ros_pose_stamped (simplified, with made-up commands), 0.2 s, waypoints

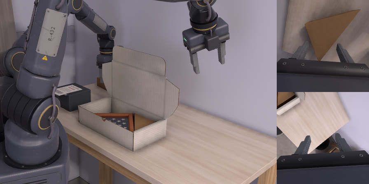R 538 -261 331, 36 24 -90, 93 -17 33, 66. L 505 517 53, 0 0 -100, -76 -65 0, 75. Base. Camera -34 -1064 598, 38 86 -35, 92 -40 2
right_pose: {position: {x: 0.5376, y: -0.2612, z: 0.3306}, orientation: {x: 0.731, y: 0.645, z: 0.221, w: 0.031}}
right_gripper: {position: 0.0663}
left_pose: {position: {x: 0.5049, y: 0.5165, z: 0.0529}, orientation: {x: -0.908, y: 0.420, z: -0.001, w: 0.002}}
left_gripper: {position: 0.0754}
base: {forward: 0.0000, left: 0.0000, turn_left: 0.000}

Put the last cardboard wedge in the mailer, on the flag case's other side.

right_pose: {position: {x: 0.5377, y: -0.2613, z: 0.3305}, orientation: {x: 0.731, y: 0.645, z: 0.221, w: 0.031}}
left_pose: {position: {x: 0.5052, y: 0.5167, z: 0.0513}, orientation: {x: -0.908, y: 0.419, z: 0.001, w: 0.001}}
left_gripper: {position: 0.0739}
base: {forward: -0.0001, left: 0.0001, turn_left: 0.000}
